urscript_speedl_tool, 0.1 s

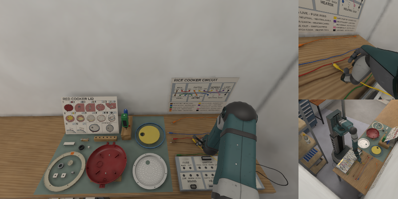R 356 877 539, -27 90 34, 78 0 62, 12, tips 17 28 106, 18 66 108, 6 44 74. Base. Camera 940, 0 66 75, 100 0 0

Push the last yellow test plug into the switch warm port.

speedl(in_tool([0.039, 0.024, 0.094, -0.16, 0.48, 0.25]), a=5)
rq_move(222)
set_thumb([0.000, 0.000, 0.000])
set_index([0.000, 0.000, 0.000])
set_middle([0.000, 0.000, 0.000])
set_base([0.000, 0.000, 0.00])
